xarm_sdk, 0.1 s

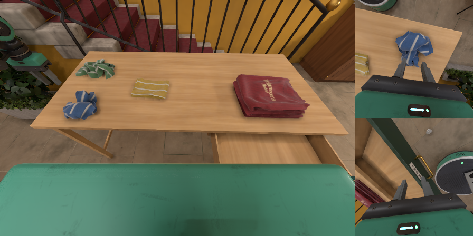R 29 -529 869, 43 -4 -90, -79 45 -40, 39. L 543 563 1023, 0 0 -100, 1 100 0, 41. Base. Head 0 57. Camera 122 0 1383, 54 0 -84, 0 -100 0
right.set_servo_cartesian([29.4, -529.5, 869.4, -156.0, 9.7, -115.5])
right.set_gripper_position(302)
left.set_servo_cartesian([542.9, 563.1, 1023.2, 180.0, 0.1, 179.4])
left.set_gripper_position(315)
base.move(0.0, 0.0, 0.0)
head.move(0.1, 57.4)

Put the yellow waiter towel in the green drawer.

right.set_servo_cartesian([55.2, -532.2, 874.4, -160.8, 9.8, -122.8])
left.set_servo_cartesian([542.9, 563.2, 1023.2, 180.0, 0.1, 179.4])
base.move(-0.1, 0.0, 0.0)
head.move(0.1, 57.3)
